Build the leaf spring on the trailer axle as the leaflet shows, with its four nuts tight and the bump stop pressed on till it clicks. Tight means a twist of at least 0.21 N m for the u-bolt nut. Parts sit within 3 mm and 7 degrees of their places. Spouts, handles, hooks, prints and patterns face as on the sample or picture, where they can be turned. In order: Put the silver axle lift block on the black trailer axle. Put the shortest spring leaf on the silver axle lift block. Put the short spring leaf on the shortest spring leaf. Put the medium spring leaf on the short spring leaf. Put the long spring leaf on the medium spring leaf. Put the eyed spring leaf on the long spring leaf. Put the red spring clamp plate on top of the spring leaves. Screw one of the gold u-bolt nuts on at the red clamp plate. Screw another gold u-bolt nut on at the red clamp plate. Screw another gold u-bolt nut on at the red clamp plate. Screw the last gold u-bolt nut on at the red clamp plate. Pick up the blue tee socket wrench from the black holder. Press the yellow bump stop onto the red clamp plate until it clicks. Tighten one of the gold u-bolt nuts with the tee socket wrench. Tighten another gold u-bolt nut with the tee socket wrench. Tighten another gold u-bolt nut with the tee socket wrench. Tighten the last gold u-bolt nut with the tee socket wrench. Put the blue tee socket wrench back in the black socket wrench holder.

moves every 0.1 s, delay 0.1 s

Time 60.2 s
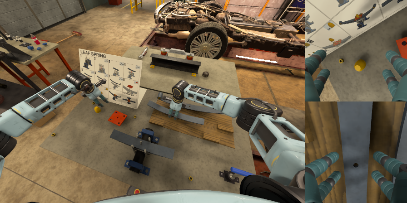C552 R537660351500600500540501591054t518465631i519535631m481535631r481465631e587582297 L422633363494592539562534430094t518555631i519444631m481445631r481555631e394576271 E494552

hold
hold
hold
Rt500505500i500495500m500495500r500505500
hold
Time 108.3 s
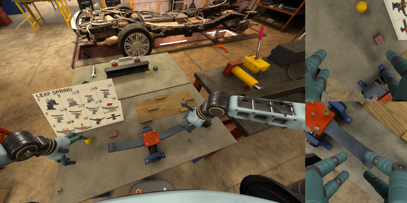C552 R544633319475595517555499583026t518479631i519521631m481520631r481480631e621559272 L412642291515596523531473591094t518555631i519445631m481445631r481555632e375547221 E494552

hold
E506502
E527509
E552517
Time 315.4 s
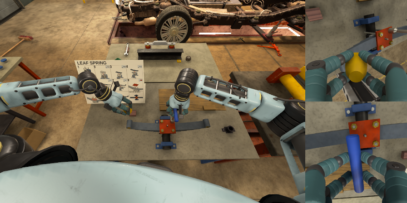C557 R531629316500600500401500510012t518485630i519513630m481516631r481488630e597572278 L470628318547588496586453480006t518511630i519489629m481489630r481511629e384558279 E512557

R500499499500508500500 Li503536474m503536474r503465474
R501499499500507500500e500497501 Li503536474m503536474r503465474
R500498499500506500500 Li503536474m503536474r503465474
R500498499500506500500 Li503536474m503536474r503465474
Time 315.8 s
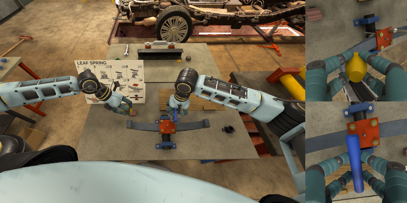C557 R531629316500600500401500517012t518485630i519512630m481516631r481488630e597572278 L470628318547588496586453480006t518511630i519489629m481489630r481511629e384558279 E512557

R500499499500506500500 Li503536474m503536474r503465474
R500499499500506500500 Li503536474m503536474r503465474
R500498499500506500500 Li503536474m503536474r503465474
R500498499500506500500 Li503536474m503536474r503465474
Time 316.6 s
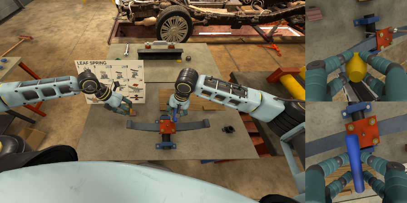C557 R531629316499600500403500524012t518484630i519512630m481517631r481489630e597572278 L470628318547588496586453480006t518511630i519489629m481489630r481511629e384558279 E512557

R500498499500510500500i499465476m499459472r499533478 Li503536474m503536474r503465474
R500498499500510500500 Li503536474m503536474r503465474
R501499499500509500500 Li503536474m503536474r503465474
R500499499500508500500 Li503536474m503536474r503465474
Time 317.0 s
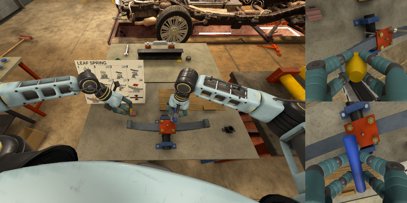C557 R531629316500600500405500531012t517483631i519511630m481518631r481489629e597572278 L470628318547588496586453480006t518511630i519489629m481489630r481511629e384558279 E512557

R500499499500499500500t502530484m499458471r499531478 Li503536474m503536474r503465474
Ri499467477m499458471r499531479 Li503536474m503536474r503465474
Li503536474m503536474r503465474
Li503536474m503536474r503465474
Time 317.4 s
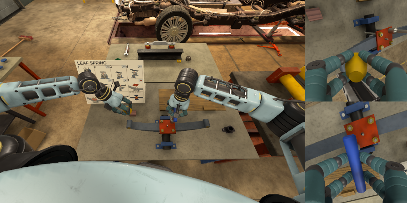C557 R531629316500600500404500529012t517483631i519511630m481517631r481489630e597572278 L470628318547588496586453480006t518511630i519489629m481489630r481511629e384558279 E512557

Li503536474m503536474r503465474
R500499498500504500500 Li503536474m503536474r503465474
R500499498500506500500i499466476m499459471r499532478 Li503536474m503536474r503465474
R500499499500508500500i499466476m499459471r499532478 Li503536474m503536474r503465474
R500499499501509500500t502530484i499466476m499458471r499531478 Li503536474m503536474r503465474
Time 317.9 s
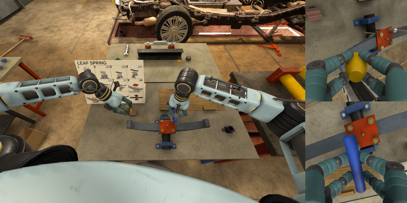C557 R531629316500600499404500530012t517483631i519511630m481517631r481489630e597572278 L470628318547588496586453480006t518511630i519489629m481489630r481511629e384558279 E512557

R500499499501510500500i499467477m499458472r499531479 Li503536474m503536474r503465474
R500499499500511500500i499467477m499458471r499531479 Li503536474m503536474r503465474
R500499499500511500500i499468477m499458471r499531479 Li503536474m503536474r503465474
R500499499500510500500i498468478m499457471r498530479 Li503536474m503536474r503465474
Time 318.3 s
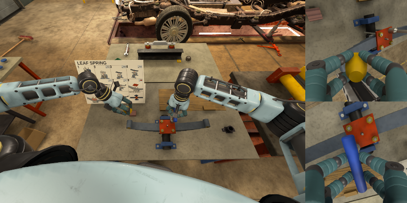C557 R530629316500600500406500535012t517482631i519510630m481518631r481490629e597573278 L470628318547588496586453480006t518511630i519489629m481489630r481511629e384558279 E512557

R500499499500498500500i498468478m499457471r498530480 Li503536474m503536474r503465474
Ri498469478m498457471r498529480 Li503536474m503536474r503465474
Rt503531484i498468478m498457471r498530480 Li503536474m503536474r503465474
Ri498468477m498458471r498530479 Li503536474m503536474r503465474
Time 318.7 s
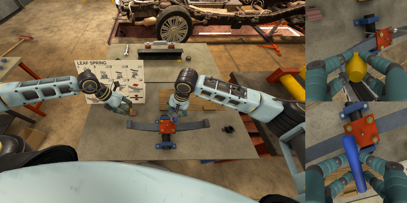C557 R531629316500600499405500532012t517483631i519510630m481518631r481490630e597573278 L470628318547588496586453480006t518511630i519489629m481489630r481511629e384558279 E512557

Ri498467477m498458471r498531479 Li503536474m503536474r503465474
R500499498501497500500i498467477m498458471r498531479 L503500498i503536474m503536474r503465474
R500499498501485500500i498467477m498458471r498531479 L507500497501501502500i503536474m503536474r503465474
R500496499500481500500i498467477m498458471r498531479 L516501496503503505500i503536474m503536474r503465474
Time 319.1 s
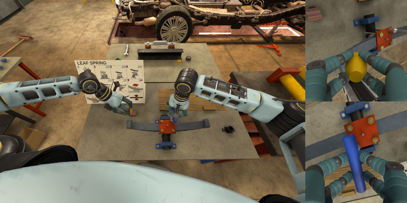C557 R531629316500600500404500528012t518483630i519511630m481517630r481489630e597573278 L471628318547588496586453480006t518511630i519489629m481489630r481511629e384558279 E512557

R500491499500486500500i498466476m498459471r498532478 L527502494506505509500i503536474m503536474r503465474
R505483499500495500500i498464475m498460472r498534477 L537504492508507511500i503536474m503536474r503465474
R513476501501502501500i498463474m498461472r498535476 L544505490511509513500i503536474m503536474r503465474
R529479504505508502500t500527485i498462474m498461472r498535476 L550506489513511512500i503536474m503536474r503465474
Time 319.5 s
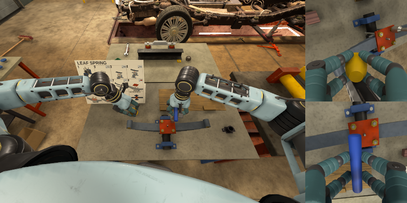C557 R531626316500600500401500513012t519486630i519513631m481515630r481487630e598571278 L480630316538593499589464471006t518511630i519488629m481489630r481511629e389561286 E512557

R546489507511514505500i498462474m498461472r498535476 L556507488515513509500i503536474m503536474r503465474
R560502509515519505500i498462474m498461472r498535476 L559509488514515506500i503536474m503536474r503465474e555518541
R567510510515523503500i498463474m498461472r498535476 L561512487513517504500i503536474m503536474r503465474e558517536
R568514510511526501500i498463474m498461472r498535476 L558514488509517506500i503536474m503536474r503465474e564515532
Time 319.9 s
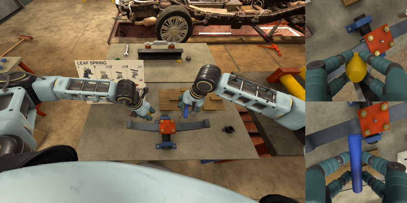C557 R546623319496599512405493529011t519486630i519513631m481515630r481487630e608569270 L498633313528595509586479453006t518511630i519489629m481489630r481511629e404567301 E512557

R567516510507528500500i498462474m498461472r498535476 L552516489504516510500i503536474m503536474r503465474e569511528
R566517508503530500500i498462474m498461472r498535476 L544517491499514514500i503536474m503536474r503465474e571508522
R567518506501531500500i498462474m498461472r498535476 L537518493495512517500i503536474m503536474r503465474
R567518502501531501500i498462474m498461472r498535476 L531521494493510517500i503536474m503536474r503465474
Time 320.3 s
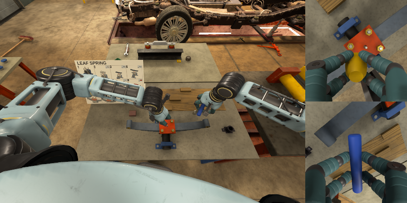C557 R569629323501598520419489558011t519486630i519513631m481515630r481487630e618569256 L514639310518598508578491438006t518511630i519489629m481489630r481511629e426572311 E512557

R567518498501531502500i498462474m498461472r498535476 L525525494494509515500i503536474m503536474r503465474
R567518493502531502500i498462474m498461472r498535476 L518526495495507511500i503536474m503536474r503465474
R566517490502531502500i498462474m498461472r498535476 L509522496i503536474m503536474r503465474
R565517487501530502500i498462474m498461472r498535476 L503515498i503536474m503536474r503465474
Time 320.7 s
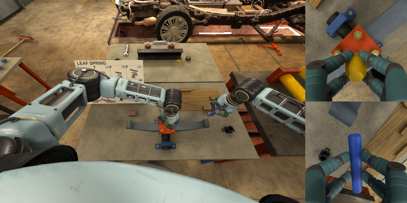C557 R592636323506598520445486583011t519486630i519513631m481515630r481487630e622568246 L522647309501600500572500430006t518511630i519489629m481489630r481511629e445574313 E512557

R564517485500529502500i498462474m498461472r498535476e508492478 L499508499i503536474m503536474r503465474
R564518483496528503500i498462474m498461472r498535476 Li503536474m503536474r503465474
R564519483490526506500i498462474m498461472r498535476 Li503536474m503536474r503465474
R560521484487523509500i498462474m499461472r498535476 Li503536474m503536474r503465474
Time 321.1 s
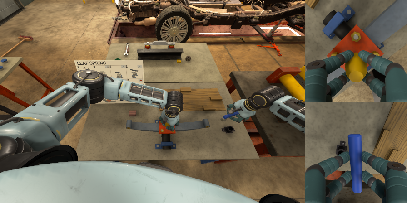C557 R614643318508598515477487596011t519486630i519513631m481515630r481487630e626566239 L523650309500600500571500430006t518511630i519489629m481489630r481511629e448576312 E512557

R553523486488519509500i498462474m499461472r498535476 L499499499i503536474m503536474r503465474
R538523489492514506500i498462474m499461472r498535476 Li503536474m503536474r503465474
R522520492495508503500t500527486i498462474m499461472r498535476 Li503536474m503536474r503465474
R508514495i498462474m499461472r498535476 Li503536474m503536474r503465474
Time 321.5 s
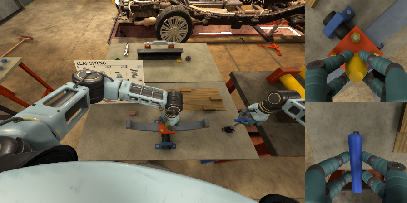C557 R631651314500600501499499600011t519486630i519513631m481515630r481487630e624568241 L523650309500600500571500430006t518511630i519489629m481489630r481511629e448576312 E512557

Ri499462474m499461472r498535476 Li503536474m503536474r503465474
Ri499462474m499461472r498535476 Li503536474m503536474r503465474
R499499499501500499500i499462474m499461472r499535476 Li503536474m503536474r503465474
Ri499462474m499461472r499535476 Li503536474m503536474r503465474
